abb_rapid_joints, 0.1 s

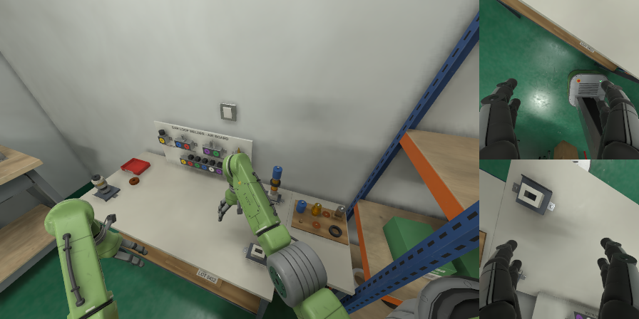R joints -18 -1 87 23 126 140 54, 528 -52 167, 0 0 -100, 0 100 0, 126, tips 18 -74 147, 18 74 147, -18 74 147, -18 -74 147. L joints 27 -37 96 59 72 -162 135, 395 354 167, 0 0 -100, 0 -100 0, 126, tips 18 74 147, 18 -74 147, -18 -74 147, -18 74 147. Torso joints 736. Base. Camera 121 -9 774, 77 -9 -63, -12 -99 0
T_ROB_R: MoveAbsJ [-18.1,-1.2,86.7,23.3,126.2,139.6,54.4], vmax, fine, tool0;
T_ROB_R: g_MoveTo 126.1;
T_ROB_R: Set_thumb [18.4,-73.8,146.7];
T_ROB_R: Set_index [18.4,73.6,146.7];
T_ROB_R: Set_middle [-18.4,73.6,146.7];
T_ROB_R: Set_ring [-18.4,-73.6,146.7];
T_ROB_L: MoveAbsJ [26.7,-37.1,95.6,59.1,72.2,-161.7,135.5], vmax, fine, tool0;
T_ROB_L: g_MoveTo 126.1;
T_ROB_L: Set_thumb [18.4,74.0,146.6];
T_ROB_L: Set_index [18.4,-74.1,146.5];
T_ROB_L: Set_middle [-18.4,-74.1,146.5];
T_ROB_L: Set_ring [-18.4,74.1,146.5];
Set_torso [735.8];
Set_base [0.0,0.0,0.0];

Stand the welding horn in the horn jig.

T_ROB_R: MoveAbsJ [-18.1,-1.3,86.7,23.3,126.3,139.6,54.4], vmax, fine, tool0;
Set_base [-0.2,-0.1,0.0];
